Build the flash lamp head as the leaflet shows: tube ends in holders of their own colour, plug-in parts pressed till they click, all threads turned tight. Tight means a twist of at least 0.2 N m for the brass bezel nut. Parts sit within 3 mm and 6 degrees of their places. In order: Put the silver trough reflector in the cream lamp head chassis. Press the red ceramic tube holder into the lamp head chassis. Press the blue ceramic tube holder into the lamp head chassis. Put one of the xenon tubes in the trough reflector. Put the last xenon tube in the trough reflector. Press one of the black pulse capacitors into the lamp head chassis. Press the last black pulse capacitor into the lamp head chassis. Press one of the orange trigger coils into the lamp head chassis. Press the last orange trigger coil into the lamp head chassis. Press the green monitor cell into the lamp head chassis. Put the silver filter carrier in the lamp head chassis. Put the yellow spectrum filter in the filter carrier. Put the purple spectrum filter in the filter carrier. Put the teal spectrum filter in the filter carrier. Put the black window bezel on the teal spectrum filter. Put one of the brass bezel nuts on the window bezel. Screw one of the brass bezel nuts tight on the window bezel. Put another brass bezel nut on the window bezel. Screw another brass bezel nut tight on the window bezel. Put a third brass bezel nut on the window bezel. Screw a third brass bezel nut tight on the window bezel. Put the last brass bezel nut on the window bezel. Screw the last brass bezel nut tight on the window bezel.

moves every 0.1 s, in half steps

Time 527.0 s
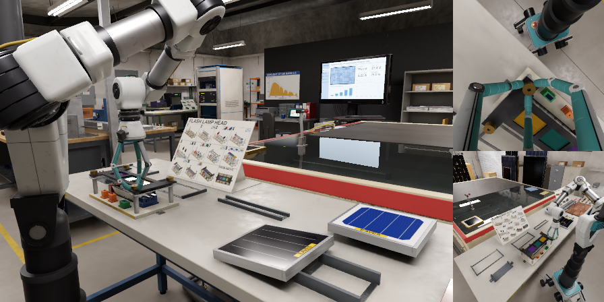C511 R426573481500600500415500552023t500483698i516509699m484509699e483458427

Rt500498500m499501500
R498500500m499500499
hold
Rt500501500
Rt500501500
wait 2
R498498502500454500500
R498498502500408500500
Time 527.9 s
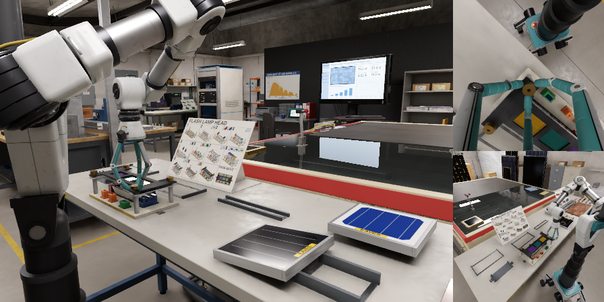C511 R426573481500600500413500549025t500482698i517509698m482509698e483458427

R498498502500370500500e522540498
R498498500500358498500m501500500
R498498500500354498500
R496500500500352498500t500498501i501501501m499502501
R498500500500352500500t500497501i502501501m498502501
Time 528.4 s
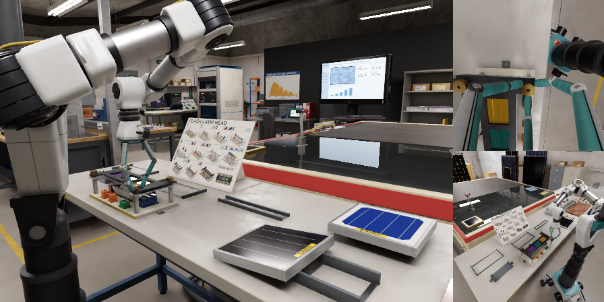C511 R426573481500600500409500458026t500482698i517509698m482509699e488466427

R498500500500352500500
R498498502500352500500t500498500i501501500
R498498502500350498500t500498500i501501500
R498498502500350498500
R496500502500350498500
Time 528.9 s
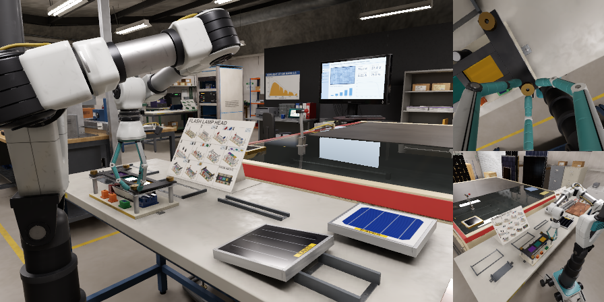C511 R426573481500600500488500401032t500478699i519511699m481511699e492475426

R498500500500352500500e510530497
R496500500500352500500
R498498502500352500500
R498500502500350500500m499501500
R498498502500350500500
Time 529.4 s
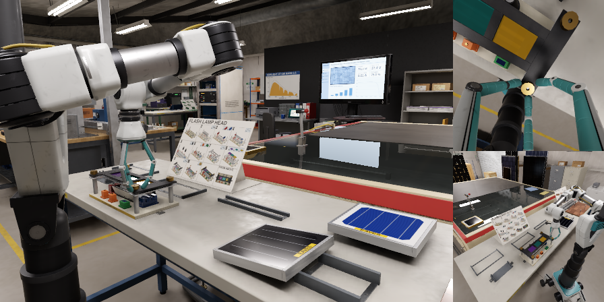C511 R427573481500600500579501438032t500478699i520511699m481511699e494481426

R496498502500352500500
R498498502500352498500t500499501
R498500500500352498500
R498500500500350500500e504516496
R498498500498350500500
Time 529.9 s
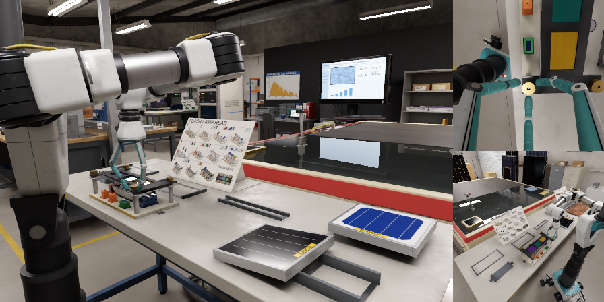C511 R427573481500600500594500535033t500477700i520511699m480512699e495486426

R498498502500350500500
R496498502500352500500
R496500502500352500500
R496500502500352500500
R498498502500352500500e500512502
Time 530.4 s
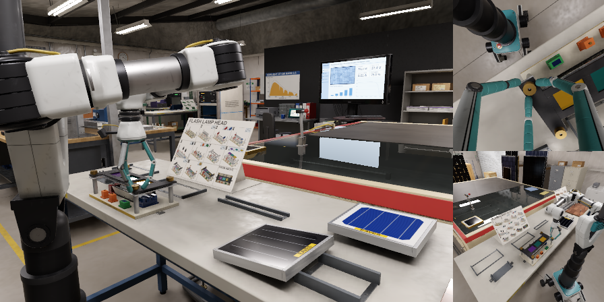C511 R426573481499600500518500598033t500477700i520511699m480512699e495490426

R498498502500358498500
R498498500500396498500
hold
R498500502498476500500
Rt500504500i498499500m502499500
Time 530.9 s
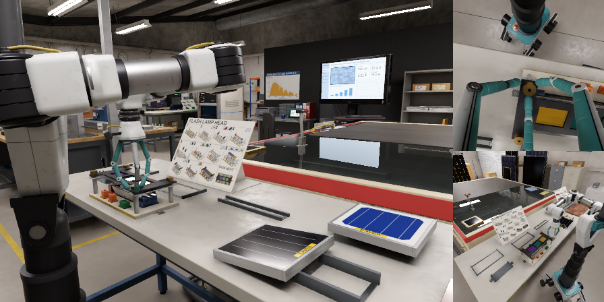C511 R426573481500600500455500590033t500477700i520511699m480512699e495491426

Rt500506500i496498500m504498500
Rt500506500
Ri496498500m504498500
Rt500504499i496498499m504498499
Rt500508497i490494496m510494496
Ri490494496m510494496
